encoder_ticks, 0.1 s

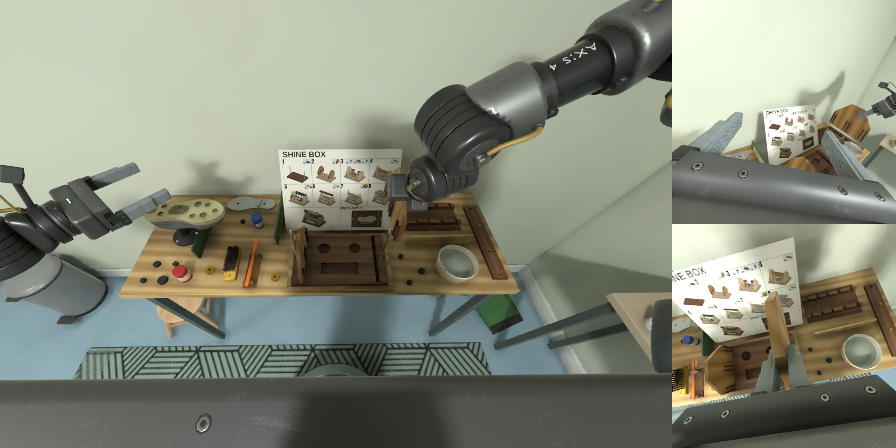R joints 117 18 -119 132 -70 -26 21, 513 -160 1152, 56 0 -83, 0 -100 0, 12. L joints 28 98 -60 131 22 5 -106, 468 365 1241, 78 -62 -11, -62 -78 0, 110. Torso joints 872. Base. Camera 123 1 1565, 60 -1 -80, -1 -100 0
3377,2253,696,3546,1247,1758,2283,12,2363,3166,1362,3543,2300,2105,845,110,872,0,0,2048

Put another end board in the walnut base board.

3350,2202,679,3547,1243,1725,2339,0,2364,3165,1366,3544,2295,2102,846,110,872,0,0,2048
